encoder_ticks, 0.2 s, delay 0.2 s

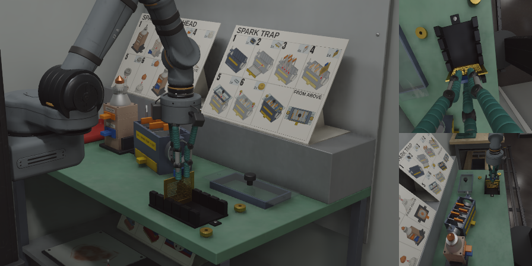R joints 86 -87 28 125 -8 32 -126, 374 -152 94, 0 0 -100, -87 -49 0, 15. Torso joints 847. Camera -563 -1228 625, 65 70 -29, 73 -68 1
3022,1063,2367,3470,1956,2407,610,15,847

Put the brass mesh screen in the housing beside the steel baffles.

3007,1078,2311,3466,1937,2476,591,0,847
